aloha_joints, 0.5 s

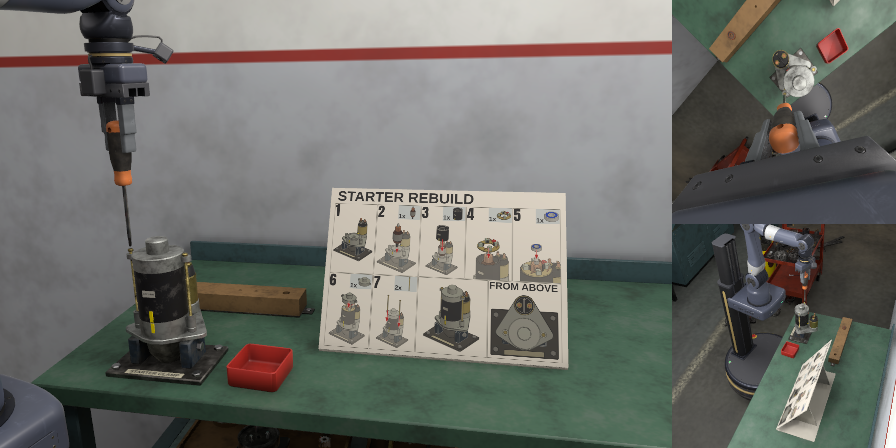R joints 1 6 84 0 90 -169, 403 -5 378, 0 1 -100, -21 -98 -1, 31. Torso joints 509. Camera -300 -674 495, 88 38 -27, 39 -92 -2
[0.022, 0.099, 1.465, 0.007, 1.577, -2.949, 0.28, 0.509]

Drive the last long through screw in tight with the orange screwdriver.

[0.020, 0.098, 1.482, 0.007, 1.559, -2.947, 0.21, 0.509]
